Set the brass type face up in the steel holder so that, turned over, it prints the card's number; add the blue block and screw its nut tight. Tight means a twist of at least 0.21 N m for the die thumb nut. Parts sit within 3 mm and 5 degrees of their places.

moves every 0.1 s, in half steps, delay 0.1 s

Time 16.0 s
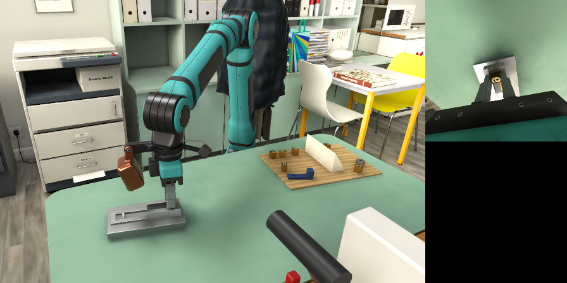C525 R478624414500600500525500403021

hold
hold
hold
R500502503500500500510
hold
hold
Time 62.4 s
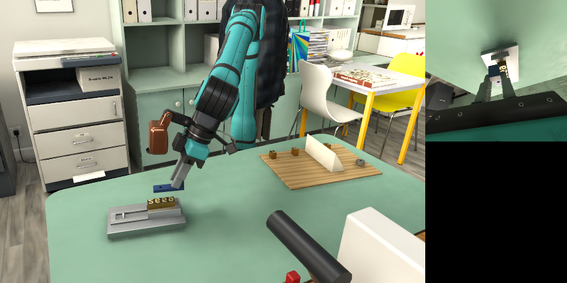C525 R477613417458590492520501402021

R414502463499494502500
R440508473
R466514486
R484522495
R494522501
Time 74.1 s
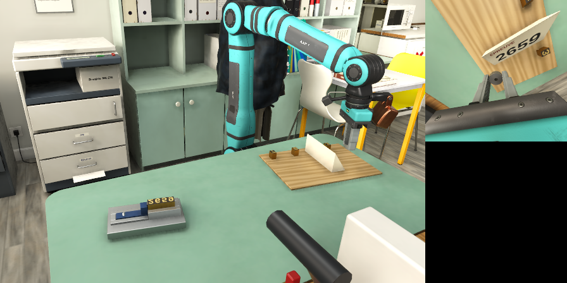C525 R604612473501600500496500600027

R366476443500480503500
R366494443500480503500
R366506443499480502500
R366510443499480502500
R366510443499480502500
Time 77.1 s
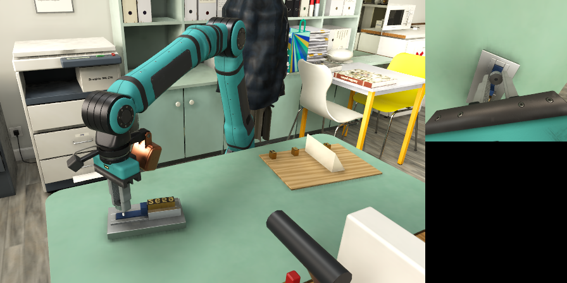C525 R450622406501600500424500565027

R500502503
hold
hold
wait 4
R503496502
hold
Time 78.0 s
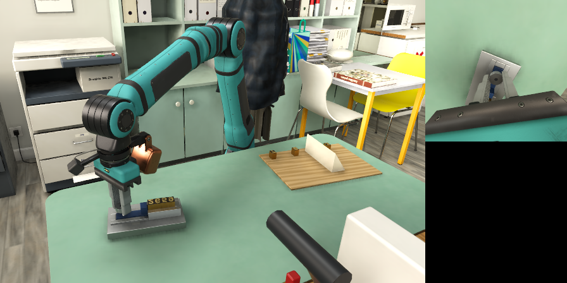C525 R450623406501600500424500565027

hold
R500496503
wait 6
R502496504
R501498506
R501500506
R502504504
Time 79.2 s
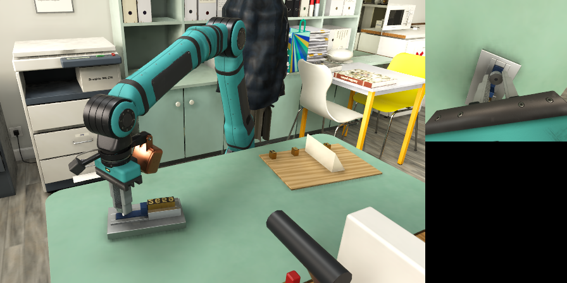C525 R450623407501600500424500565027

R500506503
R500506503
R500504503500504500500
R500500503499524502500
R500500503500552500500
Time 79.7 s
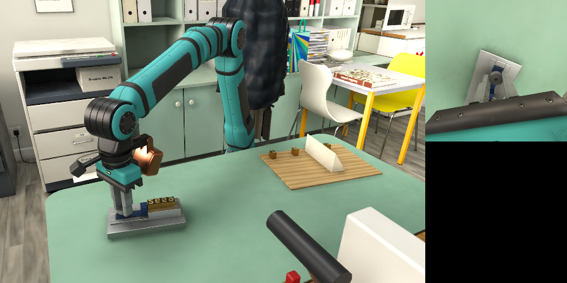C525 R451625407501600500425500566027

R500500503500586500500
R500500503500610500500
R500500503500624500500
R499500504500628500500
R499500504500630500500
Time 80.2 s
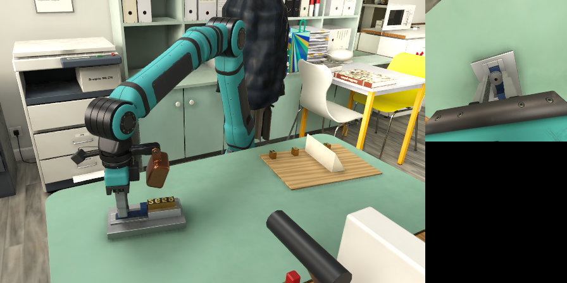C525 R451625407501600500492500600027

R499500504500630500500
R499500504500628500500
R499500504500628500500
R499500504500628500500
R501500506500630500500
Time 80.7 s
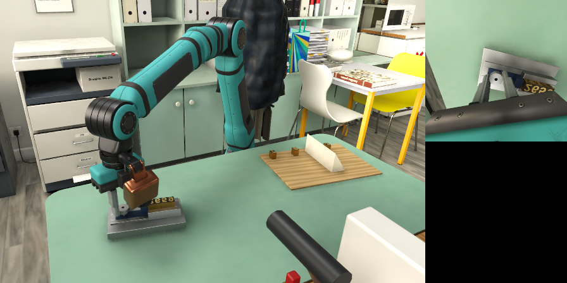C525 R451625407500600499581500558027

R502500504500630500500
R502500504500630500500
R502500504500628500500
R502500504500628500500
R502500504500628500500
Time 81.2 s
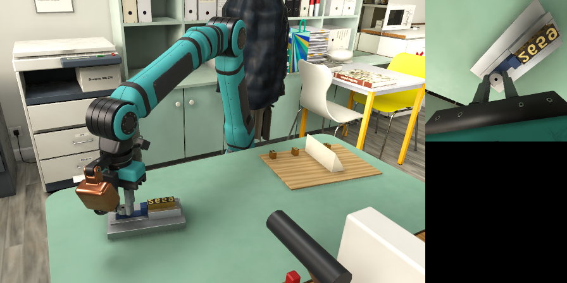C525 R451625407499600500592500460027

R502500504500630500500
R502500504500630500500
R502500504500628500500
R500500503500628500500
R500500503500628500500
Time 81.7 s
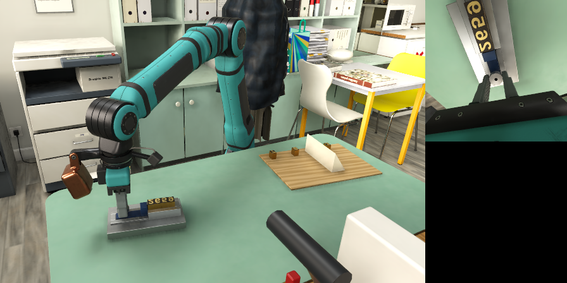C525 R450625407499600500512500401027

R500500503500630500500
R502500501500630500500
R502500501500630500500
R502498501500628500500
R502498501498628499500
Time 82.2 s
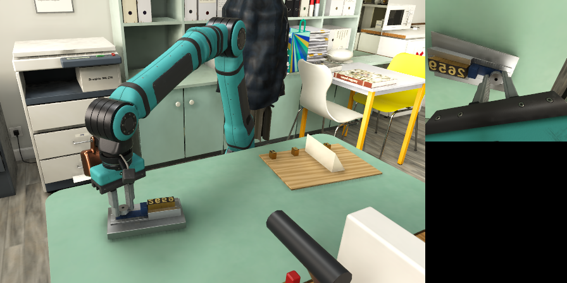C525 R451625407500600501421500439027

R500496503500626500500
R500496503500608500500
R500494503500584500500
R500494503500550500500
hold
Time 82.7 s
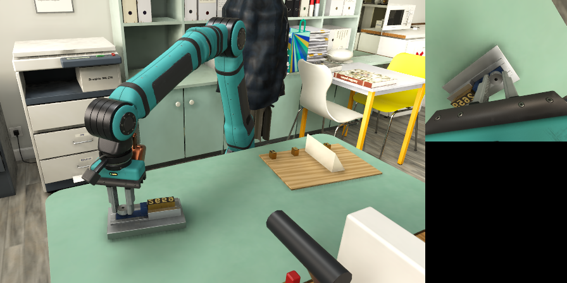C525 R451625407500600501402500520027

hold
hold
R500494503500474500510
R500496503500446500508
R500496503500412500500
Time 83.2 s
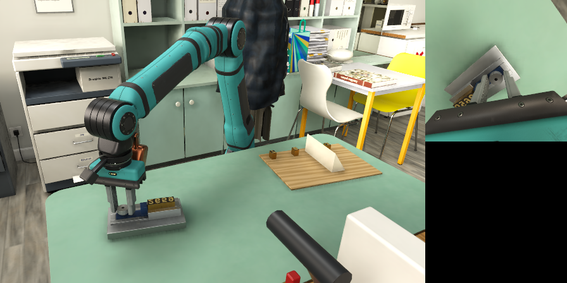C525 R451625407500600501401500515036

R502500501500392500500
R502498501500380500500
R500498503498376499500
R500498503498376499500
R500498503499376502500
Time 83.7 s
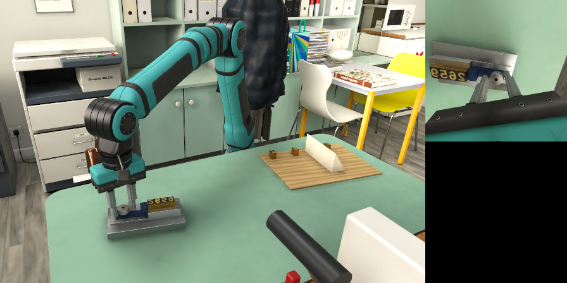C525 R451625407501600501426501433035

R500498503499376502500
R500498503499376502500
R500498503500376500500
R500496503500376500500
R500496503500376500500
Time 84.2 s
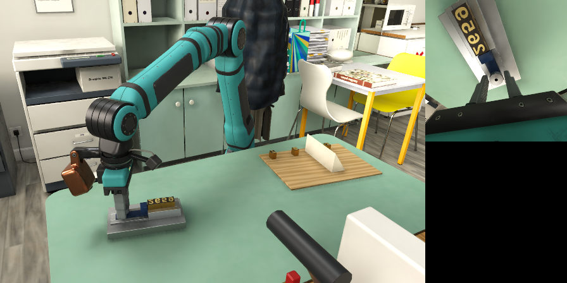C525 R451625407500600501517501401035

R500496503498376499500
R500498503498376499500
R500498503500376500500
R500498503500376500500
R500496503500376500500
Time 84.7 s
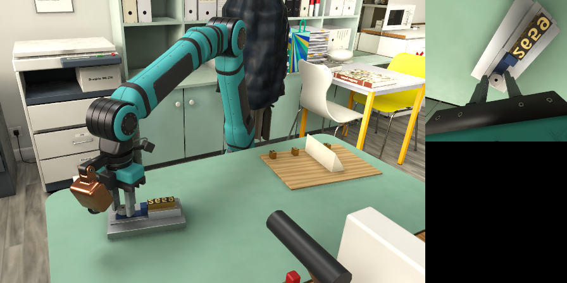C525 R451625407499600500592501461035

R499496502498376499500
R499496502498376499500
R500498503500376500500
R500498503500376500500
R502496501500376500500
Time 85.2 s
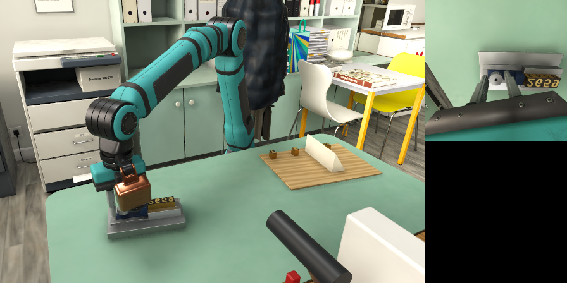C525 R451625407500600500582501557035

R500496503500376500500
R500496503500376500500
R500498503500376500500
R500496503501378498500
R500498503500392500500
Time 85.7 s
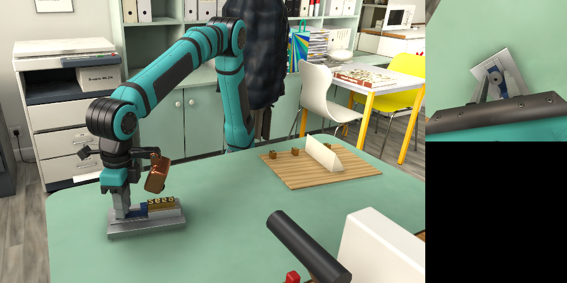C525 R451625407500600499496501600035

R499496502500412500483
R500498503500464500500
R500496503500520500500
R500496503500574500500
R500496503500608500500
